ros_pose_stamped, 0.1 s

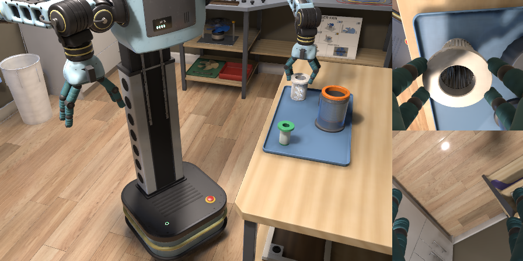R 408 -413 291, 0 0 -100, 0 100 0, 112, tips 19 -66 131, 19 66 131, -19 66 131, -19 -66 131. L 362 389 93, 0 0 -100, 86 51 0, 60, tips 19 38 131, 19 -38 131, -19 -39 131, -19 38 131. Base. Camera 1186 -647 752, -68 46 -57, 58 81 -4
right_pose: {position: {x: 0.4083, y: -0.4133, z: 0.2908}, orientation: {x: 0.000, y: -1.000, z: 0.000, w: 0.001}}
right_gripper: {position: 0.1117}
right_thumb: {thumb_x: 0.0186, thumb_y: -0.0658, thumb_z: 0.1312}
right_index: {index_x: 0.0186, index_y: 0.0657, index_z: 0.1312}
right_middle: {middle_x: -0.0186, middle_y: 0.0657, middle_z: 0.1312}
right_ring: {ring_x: -0.0186, ring_y: -0.0657, ring_z: 0.1312}
left_pose: {position: {x: 0.3617, y: 0.3888, z: 0.0927}, orientation: {x: -0.495, y: -0.869, z: 0.001, w: 0.001}}
left_gripper: {position: 0.0596}
left_thumb: {thumb_x: 0.0193, thumb_y: 0.0377, thumb_z: 0.1307}
left_index: {index_x: 0.0186, index_y: -0.0381, index_z: 0.1311}
left_middle: {middle_x: -0.0186, middle_y: -0.0391, middle_z: 0.1311}
left_ring: {ring_x: -0.0186, ring_y: 0.0380, ring_z: 0.1311}
base: {forward: 0.0000, left: 0.0000, turn_left: 0.000}

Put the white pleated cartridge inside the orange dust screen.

right_pose: {position: {x: 0.4082, y: -0.4132, z: 0.2910}, orientation: {x: 0.000, y: -1.000, z: 0.000, w: 0.000}}
left_pose: {position: {x: 0.3620, y: 0.3892, z: 0.0949}, orientation: {x: -0.495, y: -0.869, z: 0.001, w: 0.001}}
left_gripper: {position: 0.0434}
left_thumb: {thumb_x: 0.0189, thumb_y: 0.0111, thumb_z: 0.1242}
left_index: {index_x: 0.0186, index_y: 0.0033, index_z: 0.1182}
left_middle: {middle_x: -0.0186, middle_y: 0.0046, middle_z: 0.1171}
left_ring: {ring_x: -0.0186, ring_y: -0.0041, ring_z: 0.1171}
